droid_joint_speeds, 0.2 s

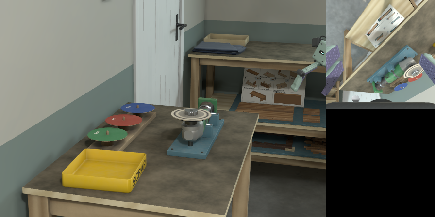R joints 107 106 -38 134 -54 93 81, 493 -113 228, 39 3 -92, 59 76 28, 120. Torso joints 577. Base. Camera 291 1324 604, 39 -87 -29, -91 -41 1

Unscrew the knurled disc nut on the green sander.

[-0.15, 0.25, -0.29, -0.15, -0.12, -0.13, 0.24, 0.33, 0.000, 0.000, 0.000, 0.00]
